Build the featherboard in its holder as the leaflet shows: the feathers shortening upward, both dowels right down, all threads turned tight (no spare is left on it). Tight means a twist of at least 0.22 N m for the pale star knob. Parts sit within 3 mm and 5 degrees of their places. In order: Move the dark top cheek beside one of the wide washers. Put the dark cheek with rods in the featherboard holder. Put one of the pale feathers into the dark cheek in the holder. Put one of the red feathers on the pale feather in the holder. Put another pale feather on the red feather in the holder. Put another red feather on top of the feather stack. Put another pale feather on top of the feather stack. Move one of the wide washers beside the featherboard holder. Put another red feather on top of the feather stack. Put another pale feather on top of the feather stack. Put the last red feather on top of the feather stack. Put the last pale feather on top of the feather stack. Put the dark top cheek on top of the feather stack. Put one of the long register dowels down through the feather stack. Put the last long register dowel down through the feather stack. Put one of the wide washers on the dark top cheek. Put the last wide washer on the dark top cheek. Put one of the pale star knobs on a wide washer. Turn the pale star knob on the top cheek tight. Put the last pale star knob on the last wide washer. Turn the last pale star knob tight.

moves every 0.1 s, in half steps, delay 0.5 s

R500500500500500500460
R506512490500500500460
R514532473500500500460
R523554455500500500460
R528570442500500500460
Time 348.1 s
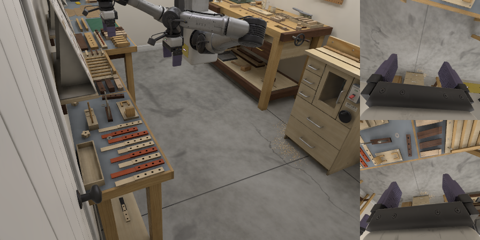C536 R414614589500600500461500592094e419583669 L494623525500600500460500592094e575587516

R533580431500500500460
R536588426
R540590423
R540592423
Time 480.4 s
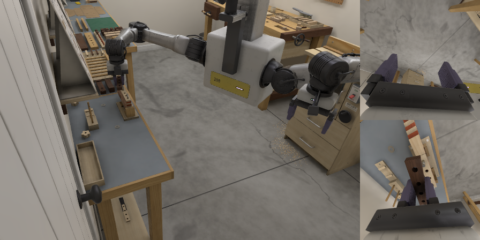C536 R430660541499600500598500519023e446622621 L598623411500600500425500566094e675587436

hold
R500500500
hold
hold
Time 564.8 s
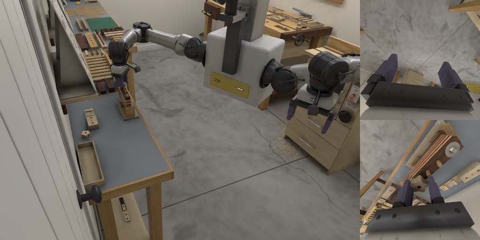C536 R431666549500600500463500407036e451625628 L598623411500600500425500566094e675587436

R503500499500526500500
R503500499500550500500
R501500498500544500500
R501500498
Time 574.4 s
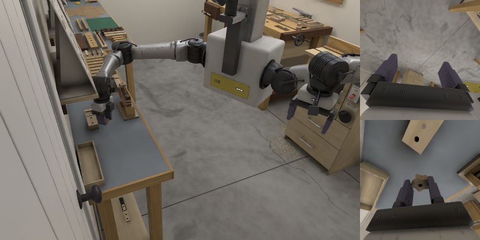C536 R421681494499600499529501596035e431633574 L598623411500600500425500566094e675587436

R525468568502418501500e520494566
R530484561501418498500e521496557
R532494551501422498500
R529502541501430498500
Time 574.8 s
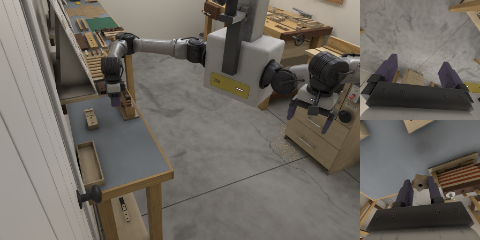C536 R431666510500600499472501596035e433628590 L598623411500600500425500566094e675587436

R521508529500448500500
R514514518500466500500
R507514509500482500500
R503508503
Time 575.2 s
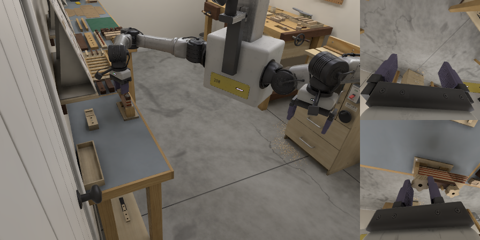C536 R437660524500600500424500564035e437625604 L598623411500600500425500566094e675587436

hold
R500500500500500500500
hold
hold
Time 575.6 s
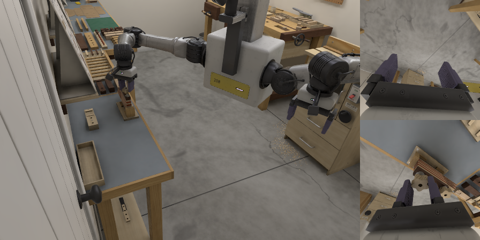C536 R441662530500600500407500536035e440626610 L598623411500600500425500566094e675587436

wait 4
R500504500
R500508500
R500512500
R500512500
hold
hold
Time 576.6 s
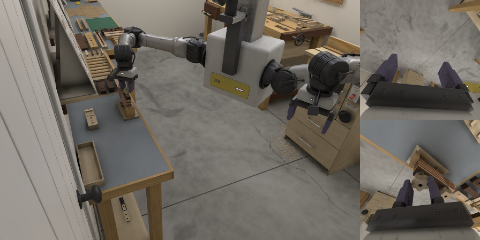C536 R441663530500600500406500534035e440626611 L598623411500600500425500566094e675587436

hold
R503504499500546500500
R503502497500594500500
R503502497500620500500
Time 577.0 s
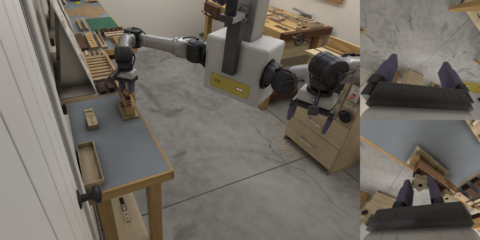C536 R441664530500600500406501534035e440627611 L598623411500600500425500566094e675587436

R501502496500620500500
R500502496500620500500e500496496
R500502496501620498500
R500502496500620500500
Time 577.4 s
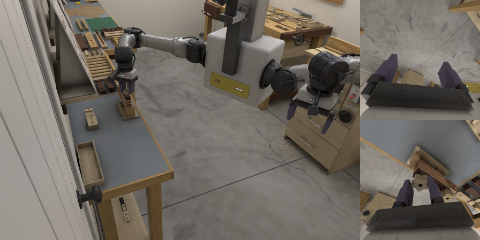C536 R441664530500600500407501536035e440627611 L598623411500600500425500566094e675587436

R499502497500620500500
R497502497500620500500
R497502497500620500500e499494497 Le499500502
R496502499500620500500
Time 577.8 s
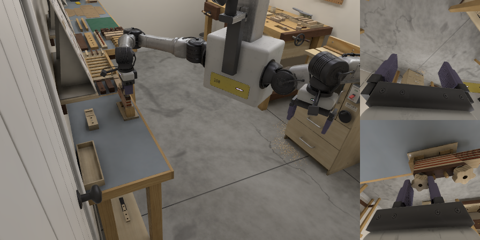C536 R441664529500600500472500596035e440627610 L598623411500600500425500566094e675587436

R496502499498622499500
R496502500500622500500
R496502500500620500500
R495502502500620500500
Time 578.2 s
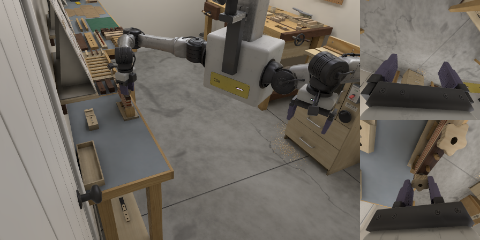C536 R441664528500600500554500584035e439627609 L598623411500600500425500566094e675587436

R497502503500620500500
R497502503500620500500e503496503
R499502504500620500500
R499502504500620500500
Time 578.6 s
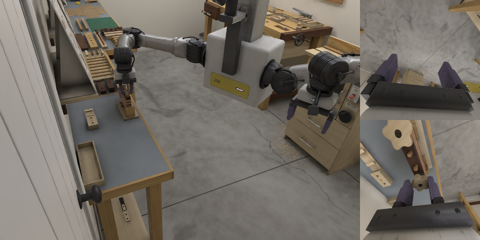C536 R440665528500600500599500515035e439627609 L598623411500600500425500566094e675587436

R500502504500620500500
R500502504500620500500
R502502505500620500500
R503502503500620500500e505496504
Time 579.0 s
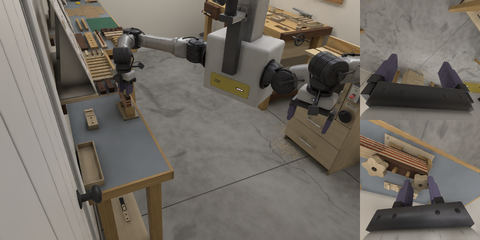C536 R439665528500600500577500436035e439627609 L598623411500600500425500566094e675587436

R503502503500620500500
R503502503500620500500
R504502501500612500500
R504502501500574500500
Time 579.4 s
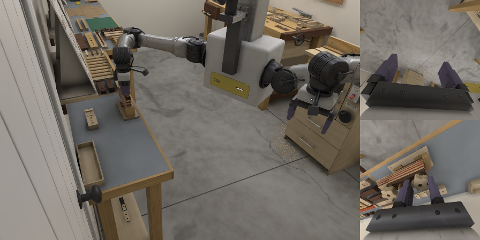C536 R439665529500600500502500400035e440627610 L598623411500600500425500566094e675587436

hold
R500502500500506500500
hold
hold
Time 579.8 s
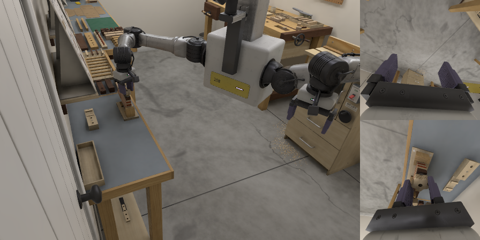C536 R440665530500600500434500425035e440626611 L598623411500600500425500566094e675587436

R500502500500498500511
hold
hold
hold
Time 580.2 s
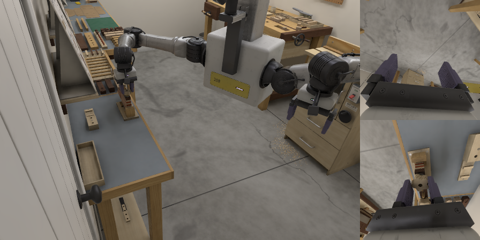C536 R440665530500600500409500459035e440627611 L598623411500600500425500566094e675587436

R500500500500492500500
R500498496500452500500
R501498492500408500500e497494492 Le499500502
R501498492500382500500e497494492
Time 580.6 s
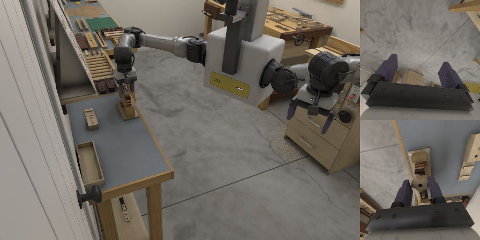C536 R440665530500600500409500459044e440627611 L598623411500600500425500566094e675587436

R499498497500376500500e499496497
R500500500500376500500
R500500500500378500500
R500500500500378500500
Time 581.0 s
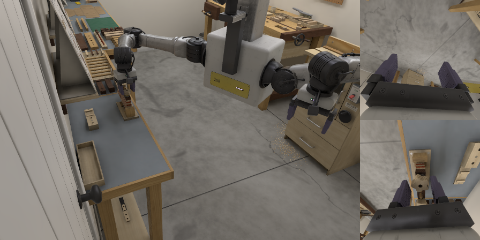C536 R440665530500600500414500448046e440627611 L598623411500600500425500566094e675587436

R500500500499376502500
R500500500500376500500
R500500500500378500500
R500500500500378500500e502496501
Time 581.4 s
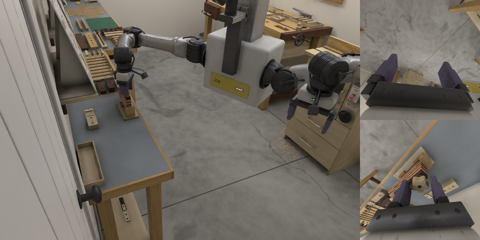C536 R440665529500600500482501402046e440626610 L598623411500600500425500566094e675587436

R500500500500376500500
R500500500500376500500
R500502500500376500500
R500500500500378500500
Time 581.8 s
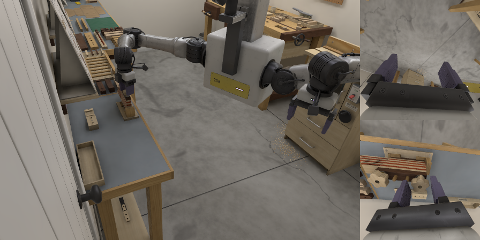C536 R440665529500600501572501430046e440627610 L598623411500600500425500566094e675587436

R500498500500378500500
R500500500500376500500e502496501 Le499500502
R500500500500376500500
R500500500500378500500
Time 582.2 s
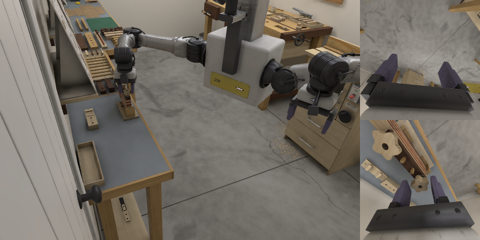C536 R440665529499600500599501510046e440627610 L598623411500600500425500566094e675586436

R500500500501378498500
R500500500500376500500
R500500500500378500500
R500500500500378500500e500496500 Le500502500
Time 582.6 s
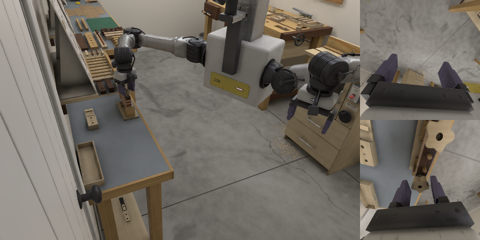C536 R440665529500600500565501576046e440627610 L598623411500600500425500566094e675586436

R500500500502378501500
R497500501499376502500
R497500501500384500500
R497500501500426500500
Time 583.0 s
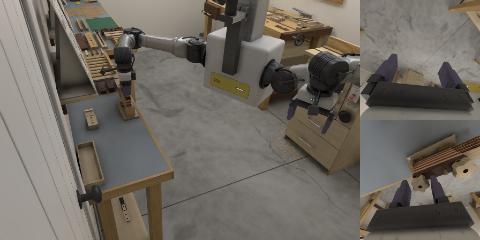C536 R440665529500600499473501596046e440627610 L598623411500600500425500566094e675586436

R500500500500470500500
R500500500
hold
R500500500500500500460
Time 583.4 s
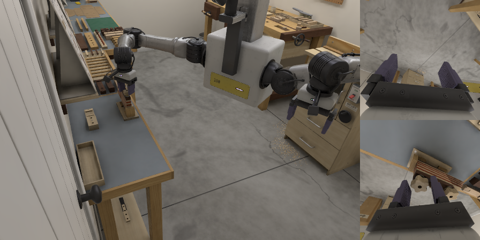C536 R440665529500600500409500542046e440627610 L598623411500600500425500566094e675587436

R500500500500500500460
R500500500500500500460
R500500500500500500460
R500500500500500500490
R500500500500500500490
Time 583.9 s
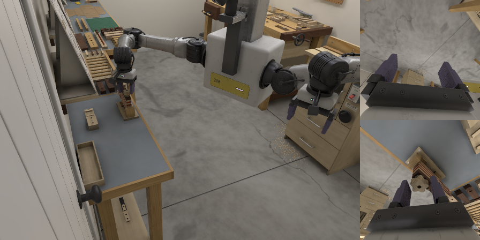C536 R440665529500600500402500521046e440627610 L598623411500600500425500566094e675587436

R500500500500508500490
R500500500500548500500
R500500500500594500500
R502500501500618500500e501494503 Le502500501
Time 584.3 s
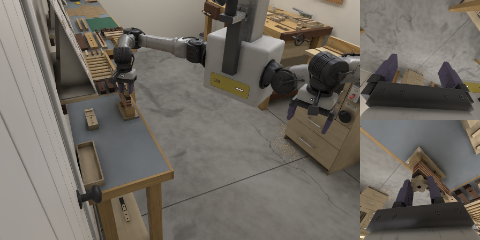C536 R440665529500600500402501520036e440627610 L598623411500600500425500566094e675587436

R502500501500622500500
R502500501500624500500
R502500501500624500500
R502500501500622500500
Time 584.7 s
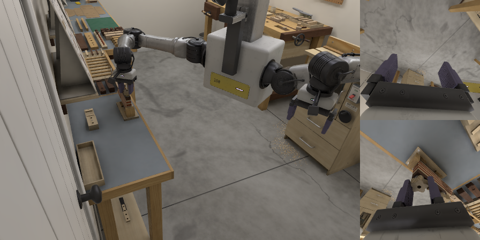C536 R440665529501600500405501532035e440627610 L598623411500600500425500566094e675587436

R500500500500622500500
R500500500500624500500e501496498
R500500500500624500500
R500500500500624500500
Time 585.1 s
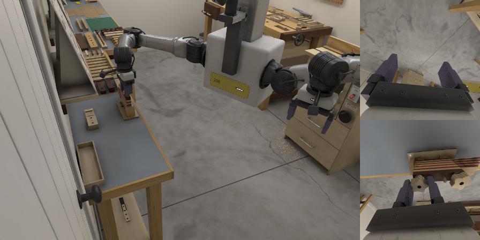C536 R440665529500600500462501592035e440627611 L598623411500600500425500566094e675587436

R501500498500624500500
R501500498500624500500
R501500498500622500500e499494497 Le499500502
R500500500500622500500
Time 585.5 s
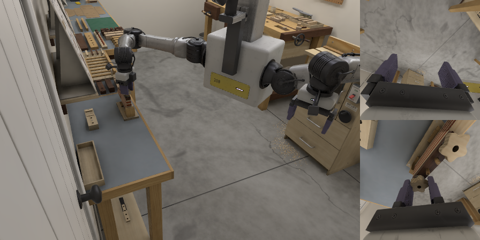C536 R440665529500600500546500589035e440627611 L598623411500600500425500566094e675586436

R500500500500622500500
R500500500500624500500
R498502499500624500500
R498500499500624500500
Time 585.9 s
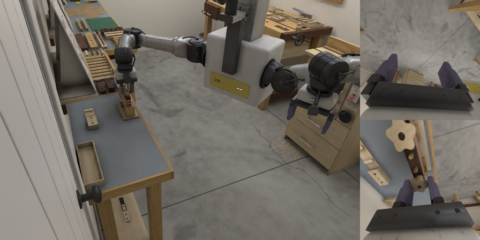C536 R441665529500600500595500532035e440627610 L598623411500600500425500566094e675586436

R498500499500624500500e501496498
R498500499500622500500
R498500499500622500500
R499500502500624500500
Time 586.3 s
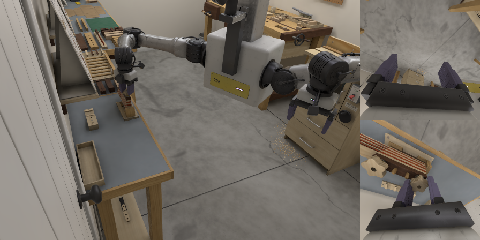C536 R441665529499600500586501449035e440627610 L598623411500600500425500566094e675586437

R499500502500624500500
R499500502500622500500e501494503 Le499500502
R497500501500614500500
R499500502500576500500
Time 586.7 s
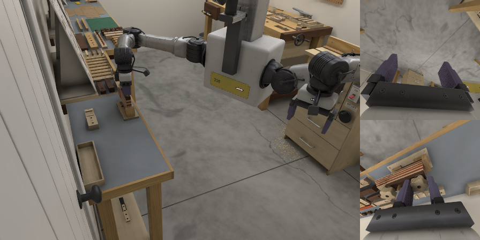C536 R440665528500600501505501400035e439626609 L598623411500600500425500566094e675586436

R500500500
hold
R500500500500500500500
R500500500500500500511
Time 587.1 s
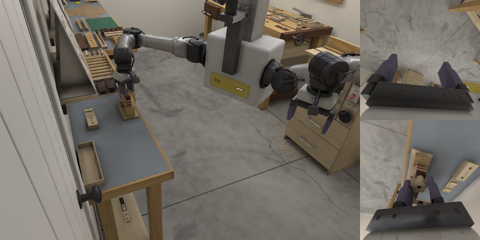C536 R440665529500600501435501424035e439626610 L598623411500600500425500566094e675586437

hold
hold
hold
hold
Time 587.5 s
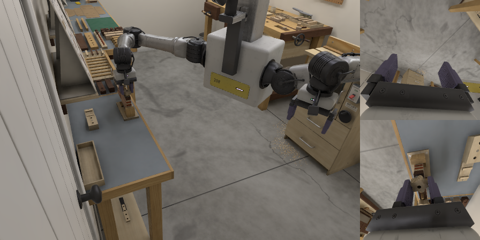C536 R440665529500600500409501459035e440626610 L598623411500600500425500566094e675586437

hold
R500500500500492500500
R502500501500452500500
R504500501500408500500
R502500501500382500500
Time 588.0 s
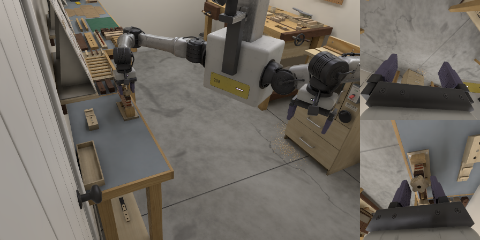C536 R440665529501600500409501459046e440626610 L598623411500600500425500566094e675586437

R500500500500378500500
R500500500500376500500
R500500500498376499500e502496501
R500500500498378499500 Le501506496
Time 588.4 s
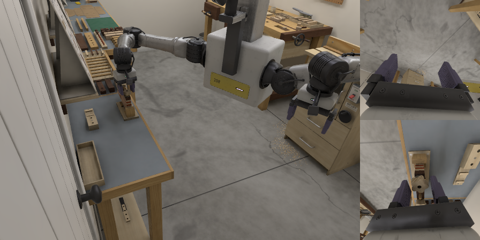C536 R440665529501600501420501441046e440626610 L598623411500600500425500566094e675586437

R500500500500378500500
R500500500499378502500
R500498500500376500500e502496501
R500500500500376500500
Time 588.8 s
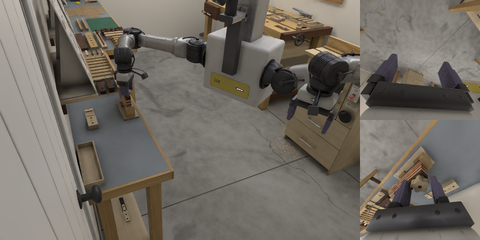C536 R440665529500600501493501400046e439627610 L598623411500600500425500566094e675586437

R500500500500376500500
R500500500500378500500
R500500500500378500500
R500500500500376500500e502496501 Le499500502
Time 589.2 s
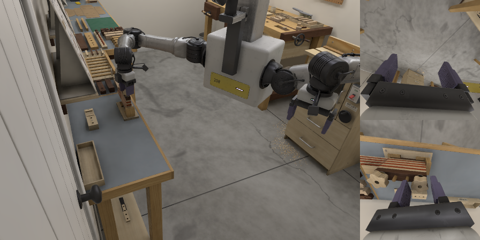C536 R440665529500600500571500430046e440627610 L598623411500600500425500566094e675587436

R500500500500378500500
R500500500500378500500
R500500500500376500500
R500500500500376500500
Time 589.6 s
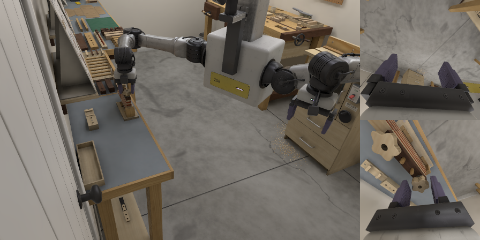C536 R440665529500600500600500510046e440627610 L598623411500600500425500566094e675587436

R500500500500378500500
R500500500500378500500e502498501
R500500500500378500500
R500500500500378500500
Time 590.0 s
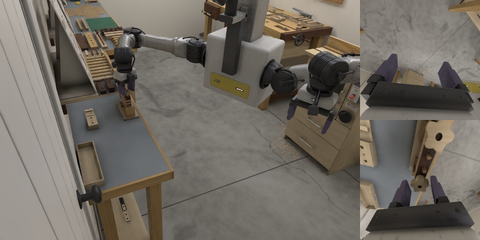C536 R440665529500600500557500582046e440627610 L598623411500600500425500566094e675587436

R500502500500376500500
R500498500500376500500
R502500501500384500500e499494497 Le500502500
R503500499500426500500
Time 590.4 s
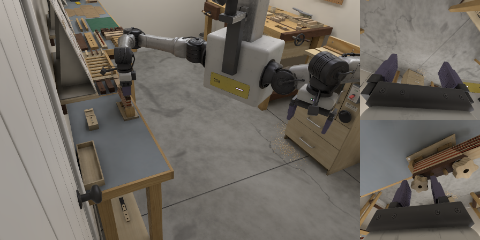C536 R440665529500600499474501596046e440627610 L598623411500600500425500566094e675587436

R503500499500470500500
R500500500
hold
R500500500499500502460
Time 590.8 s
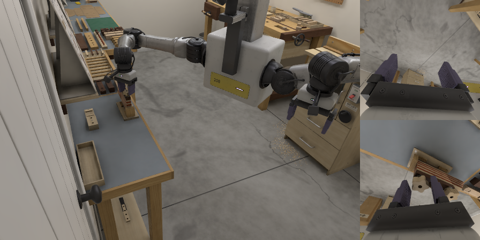C536 R440665529501600500414501551046e440628610 L598623411500600500425500566094e675587436

R500500500499500502460
R500500500500500500460
R500500500500502500460
hold
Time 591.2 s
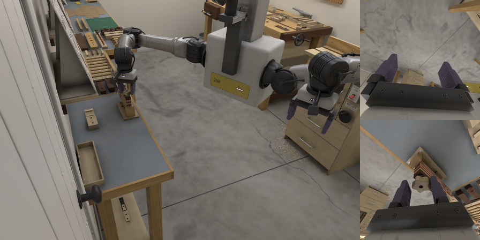C536 R441665529501600500402501520046e440627610 L598623411500600500425500566094e675587436

R500500500500500500500
R500500500501508498500
R500500500501548498500
R500500500500592500500
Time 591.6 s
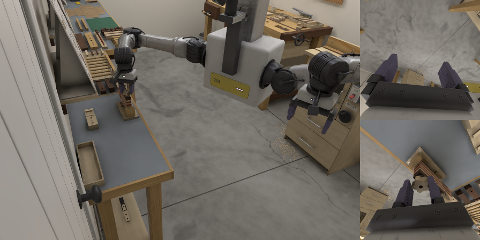C536 R441665529500600500402500520036e440627610 L598623411500600500425500566094e675587436

R500500500500616500500
R498500499500622500500
R498500499501624498500
R498500499500624500500e502496501
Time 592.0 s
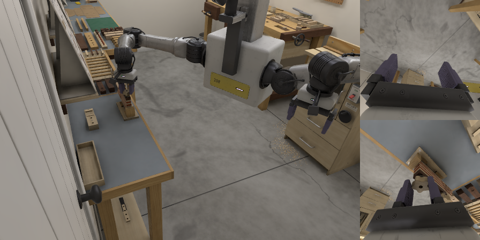C536 R441665529500600500403500526035e440627610 L598623411500600500425500566094e675587436

R498500499500622500500
R498500499500624500500
R497500501500624500500
R499500502500622500500
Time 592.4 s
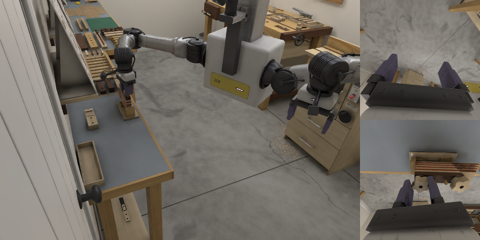C536 R440665528500600500452500588035e440627610 L598623411500600500425500566094e675587436

R499500502500622500500
R499500502500624500500e501494503 Le500502500
R499500502500624500500
R499500502500622500500
